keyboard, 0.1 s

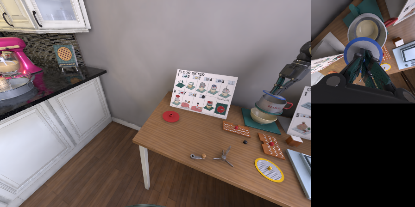R 693 331 576, -24 97 -7, 27 0 -96, 3. Base. Camera 1397, 0 58 81, 100 0 0

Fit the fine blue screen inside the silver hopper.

> d2 f1 w1 x3
